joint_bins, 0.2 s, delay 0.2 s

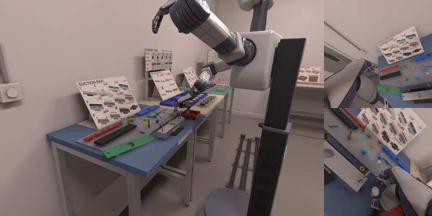R joints 72 2 -108 107 29 -81 97, 396 129 904, 0 -1 -100, 94 33 0, 41, tips 15 19 124, 23 75 125, 6 75 125, -10 40 66, -21 39 60. L joints 157 73 -101 122 98 -115 70, 353 354 1377, 0 0 -100, -88 -48 0, 96, tips 15 12 123, 21 -106 124, 4 -106 125, -13 -107 122, -28 -104 102. Torso joints 782. Base. Camera -197 1052 1257, 61 -74 -28, -77 -64 1

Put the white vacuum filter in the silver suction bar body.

128 128 128 127 127 129 127 109 128 128 128 128 128 128 128 128 128 128 128 128 128 128 128 128 128 128 128 128 128 128 255 128 128 128 128 128 128 128 128 128 128 128 128 128 128 128 128 128 128 128
